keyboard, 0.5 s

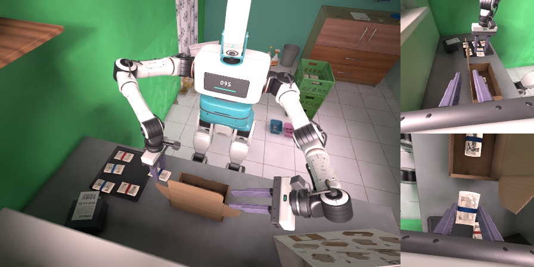R -162 766 444, -3 100 -8, -35 -8 -93, 50. L 116 598 257, -81 53 27, 28 -6 96, 30. Base. Camera 878, 1 75 66, 100 -2 0

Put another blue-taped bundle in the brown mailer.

R> d103 r2 s37 k1 q2 j1 x2
